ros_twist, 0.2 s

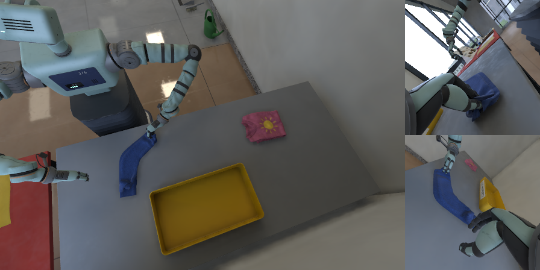R 513 -105 133, 0 0 -100, 34 94 0, 34, tips 12 16 104, 18 62 105, 4 63 105. L 355 222 33, 17 -33 -93, -44 82 -37, 0, tips 12 -31 106, 18 -42 106, 3 -43 106. Base. Camera 811 332 998, -36 16 -92, 31 95 4

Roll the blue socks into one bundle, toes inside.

right_twist: {linear: {x: 0.002, y: 0.001, z: -0.001}, angular: {x: 0.00, y: 0.00, z: 0.00}}
right_gripper: {position: 0.034}
right_thumb: {thumb_x: 0.000, thumb_y: 0.000, thumb_z: 0.000}
right_index: {index_x: 0.000, index_y: 0.000, index_z: 0.000}
right_middle: {middle_x: 0.000, middle_y: 0.000, middle_z: 0.000}
left_twist: {linear: {x: 0.007, y: -0.012, z: 0.045}, angular: {x: 0.52, y: 0.29, z: 0.01}}
left_gripper: {position: 0.000}
left_thumb: {thumb_x: 0.000, thumb_y: 0.000, thumb_z: 0.000}
left_index: {index_x: 0.000, index_y: 0.000, index_z: 0.000}
left_middle: {middle_x: 0.000, middle_y: 0.000, middle_z: 0.000}
cmd_vel: {linear: {x: 0.000, y: 0.000}, angular: {z: 0.00}}
